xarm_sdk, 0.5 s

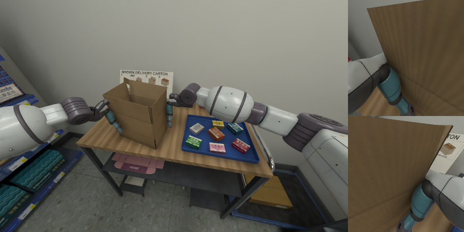R 783 40 89, -19 41 -89, 91 41 0, 119, tips 21 -45 130, 30 160 131, 5 161 131. L 756 276 92, 18 -43 -89, -92 -40 1, 119, tips 21 44 130, 30 -160 130, 6 -160 131. Base. Camera 225 -5 536, 79 -4 -61, -6 -100 0
right.set_servo_cartesian([782.9, 40.3, 89.5, -179.8, -27.1, 114.1])
right.set_gripper_position(850)
right.move_thumb(21.2, -44.6, 130.0)
right.move_index(30.1, 159.5, 130.7)
right.move_middle(5.5, 160.5, 131.4)
left.set_servo_cartesian([755.7, 276.3, 92.1, 179.4, -27.4, -66.2])
left.set_gripper_position(850)
left.move_thumb(21.1, 43.8, 130.3)
left.move_index(30.0, -159.8, 130.4)
left.move_middle(6.1, -160.1, 131.4)
base.move(0.0, 0.0, 0.0)

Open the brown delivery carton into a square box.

right.set_servo_cartesian([797.2, 33.8, 88.9, -179.9, -25.1, 123.9])
right.move_thumb(21.3, -44.6, 129.0)
right.move_index(30.1, 159.3, 130.9)
right.move_middle(5.5, 160.5, 131.3)
left.set_servo_cartesian([739.0, 249.8, 90.8, 179.9, -25.1, -56.7])
left.move_thumb(21.2, 44.7, 129.9)
left.move_index(29.9, -159.9, 130.4)
left.move_middle(6.3, -159.9, 131.1)
base.move(0.2, 0.1, 0.0)
